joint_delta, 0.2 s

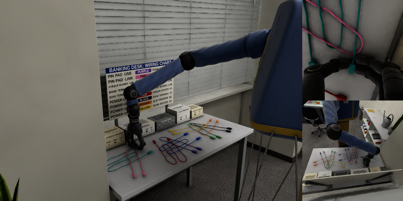R joints 76 18 -104 74 -71 -9 165, 818 -68 3, -1 -5 -100, 95 -32 0, 13, tips 0 -19 159, 15 16 160, -15 16 161. Torso joints 859. Camera 118 1081 721, 44 -85 -29, -89 -45 -2

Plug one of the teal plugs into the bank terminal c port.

R499499499499499501500499t500498499i500495500m500501499
